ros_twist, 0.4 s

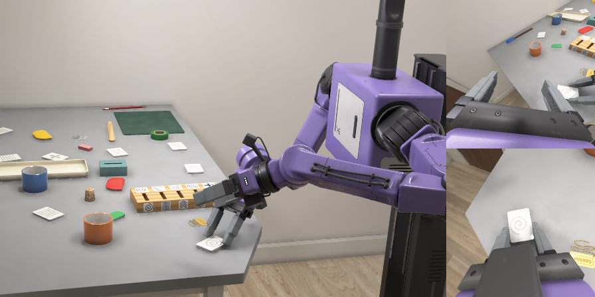R 467 108 18, 47 42 -77, 67 -74 0, 49. L 516 263 184, 81 -34 -48, -54 -76 -37, 94. Camera 755 1705 801, -17 -93 -32, -99 16 5

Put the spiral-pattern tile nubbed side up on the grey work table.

right_twist: {linear: {x: -0.003, y: 0.000, z: 0.000}, angular: {x: 0.00, y: 0.00, z: 0.00}}
right_gripper: {position: 0.070}
left_twist: {linear: {x: 0.000, y: 0.000, z: 0.000}, angular: {x: 0.00, y: 0.00, z: 0.00}}
left_gripper: {position: 0.094}
